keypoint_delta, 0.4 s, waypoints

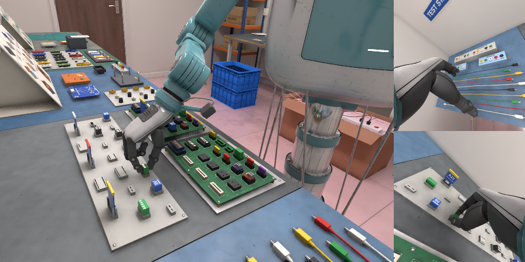R -97 332 455, -2 100 -1, -87 -3 -49, 0, tips 15 35 124, 16 57 125, 6 44 71. L 304 49 205, 0 100 0, 40 0 92, 96, tips 15 12 123, 21 -106 124, 4 -106 125. Base. Camera 356, 3 47 88, 100 -5 0

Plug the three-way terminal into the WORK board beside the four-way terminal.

R502488501492500496500499500t502512496i502488495m500500496 B500500500
